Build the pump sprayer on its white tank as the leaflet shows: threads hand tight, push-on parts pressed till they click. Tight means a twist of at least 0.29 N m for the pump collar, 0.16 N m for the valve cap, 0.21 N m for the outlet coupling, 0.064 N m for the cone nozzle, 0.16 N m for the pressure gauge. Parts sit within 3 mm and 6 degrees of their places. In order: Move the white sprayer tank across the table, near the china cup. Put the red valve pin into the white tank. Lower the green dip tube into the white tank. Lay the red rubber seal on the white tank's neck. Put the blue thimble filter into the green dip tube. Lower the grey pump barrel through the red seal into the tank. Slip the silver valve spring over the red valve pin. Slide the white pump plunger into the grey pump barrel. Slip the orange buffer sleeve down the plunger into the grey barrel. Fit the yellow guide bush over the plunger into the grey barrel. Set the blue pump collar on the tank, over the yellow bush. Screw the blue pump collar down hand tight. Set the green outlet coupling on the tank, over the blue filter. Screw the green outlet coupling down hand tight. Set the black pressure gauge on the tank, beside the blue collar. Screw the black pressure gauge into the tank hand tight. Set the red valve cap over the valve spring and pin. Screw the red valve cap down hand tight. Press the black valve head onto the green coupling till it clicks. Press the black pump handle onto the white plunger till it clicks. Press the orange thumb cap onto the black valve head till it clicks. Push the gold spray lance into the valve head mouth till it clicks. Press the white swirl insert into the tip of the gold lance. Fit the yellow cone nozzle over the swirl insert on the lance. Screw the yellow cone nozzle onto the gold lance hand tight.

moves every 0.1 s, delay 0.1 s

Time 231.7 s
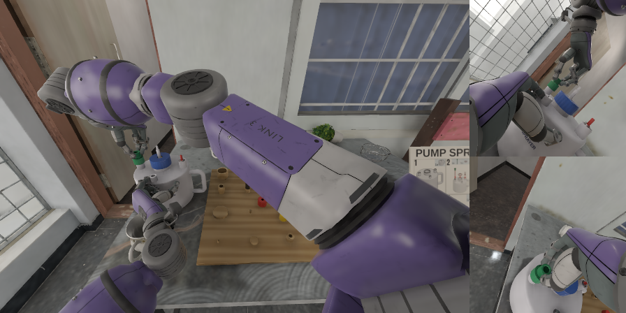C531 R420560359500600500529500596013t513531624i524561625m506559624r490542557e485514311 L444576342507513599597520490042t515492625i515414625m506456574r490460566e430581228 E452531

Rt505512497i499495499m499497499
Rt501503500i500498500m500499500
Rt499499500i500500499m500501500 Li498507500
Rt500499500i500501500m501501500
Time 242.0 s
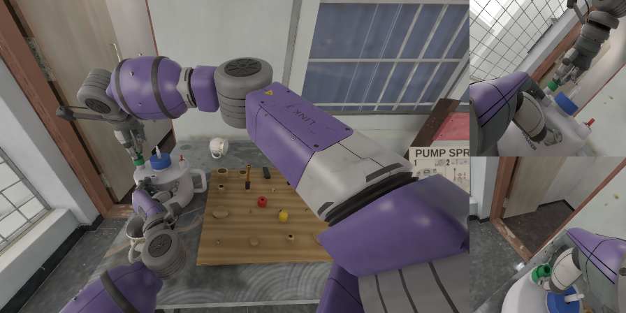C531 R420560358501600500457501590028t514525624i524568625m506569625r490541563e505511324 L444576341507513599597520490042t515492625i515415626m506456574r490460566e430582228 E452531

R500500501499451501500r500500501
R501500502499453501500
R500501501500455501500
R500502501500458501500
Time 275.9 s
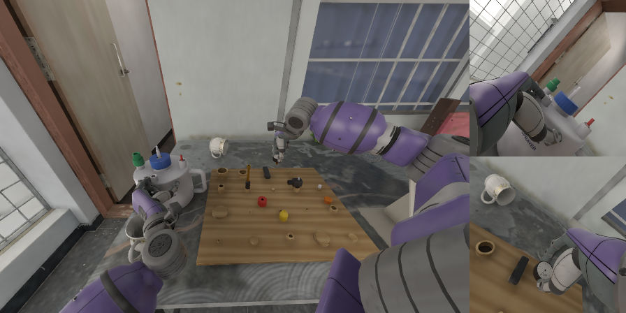C531 R537575381500600500495500600030t515522624i524568625m506567625r490542557e595537308 L444575341507513599597520490042t515492625i515415625m506456574r490460566e430582228 E452531

R460480485499482500500r500501499
R460480485499482500500
R460481484500482501500
R459482484500482501500
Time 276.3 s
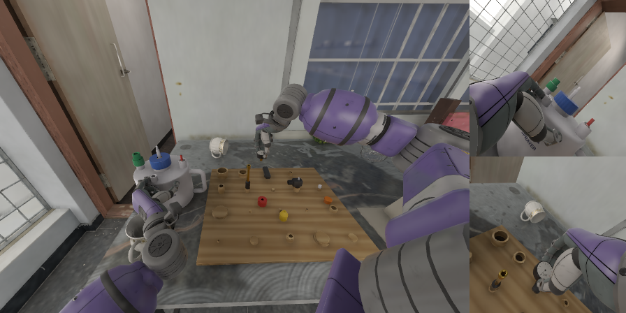C531 R519567374500600500468500595030t515523624i523568625m506567625r490543556e590534313 L444575341507513599597520490042t515492625i515415625m506456574r490460566e430582228 E452531

R459484485500482500500
R459488485499482500500
R460492484499482500500
R459494484500482501500
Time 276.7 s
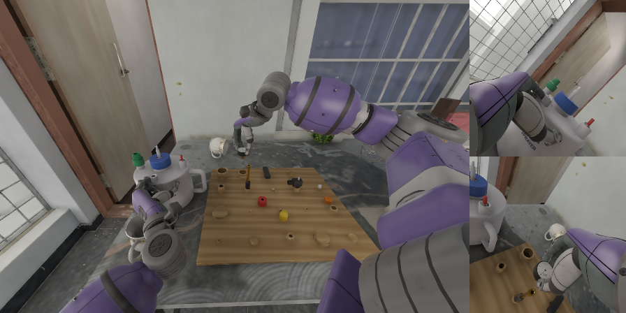C531 R503561368501600500446501584030t515523624i523568625m506567625r490543556e585531318 L444575341507513599597520490042t515492625i515414625m506456574r490460566e430582228 E452531

R460495484500483501500
R460495485500483500500e479487512 Le500500500
R460494485500482500500
R460493485500482501500
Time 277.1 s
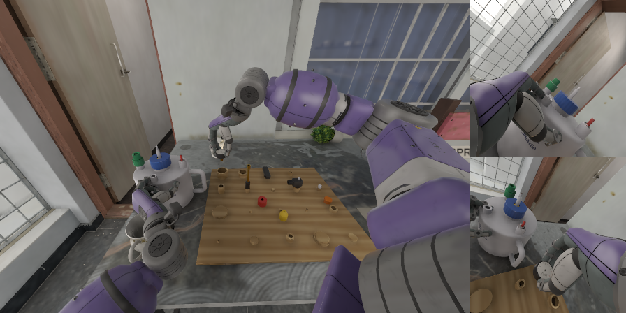C531 R483558360501600500423500564030t515523624i523568625m506567625r490543556e573525325 L445575341507513599597520490042t515492625i515414625m506456574r490460566e430581228 E452531

R460496484499482501500
R460495485499482500500
R460495485500483500500
R460497484500483501500
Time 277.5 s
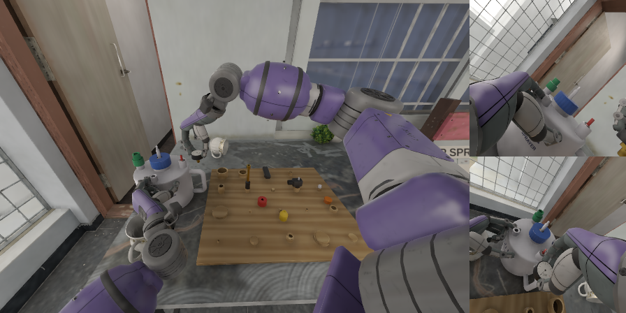C531 R465556352501600500408501540030t515523624i523568625m506567625r490543556e559521330 L445575341507513599597520490042t515492625i515414625m506456574r490460566e430581228 E452531

R461499485500482501500e469491506
R460500485500482500500
R462500485500484500500 Li498503500
R466502486500485501500t501519495
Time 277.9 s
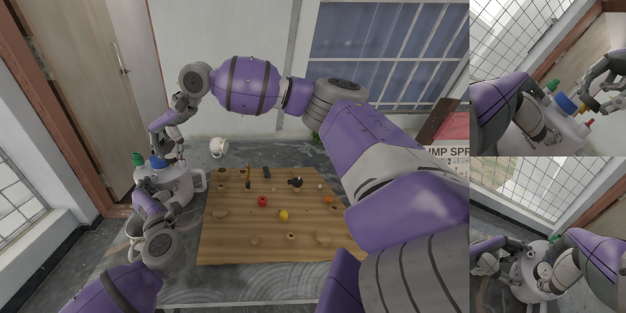C531 R448555345501600500401501514030t515523624i523568625m506567625r490543556e544517332 L445575341507513599597520490042t515492625i515414625m506456574r490460566e430581228 E452531

R473503490500488501500
R480507493500491500500
R487509496500494500500
R494506498
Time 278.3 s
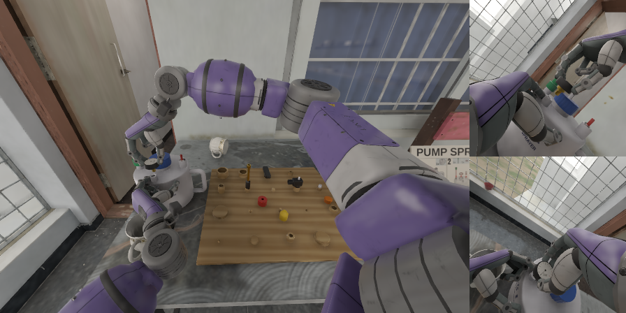C531 R439558342501600500400501501030t514523624i523568625m506567625r490543556e536518333 L445575341507513599597520490042t515492625i515415625m506456574r490460566e430581228 E452531

hold
hold
hold
R500504501499500500500
R501508502
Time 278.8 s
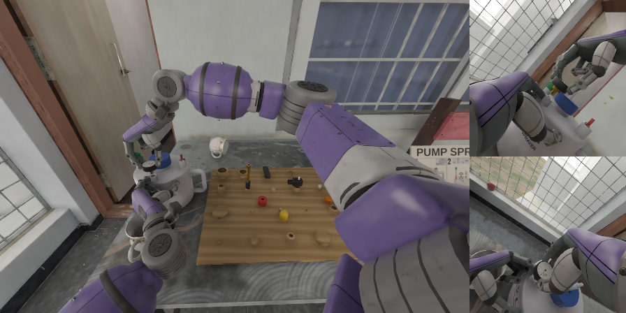C531 R438558342501600500400501499030t514523624i523568625m506567625r490543556e535519333 L445575341507513599597520490042t515492625i515415625m506456574r490460566e430581228 E452531

R501508502499500499500
R500506501
R500506500
R500506500
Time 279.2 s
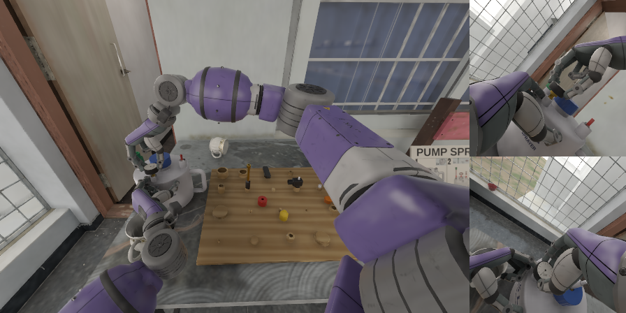C531 R438561342501600498400501499030t514523624i523568625m506567625r490543556e535520333 L445575341507513599597520490042t515492625i515415625m506456574r490460566e430581228 E452531

R500504501
Li498502500
hold
hold
R501502500500520500500e505491499
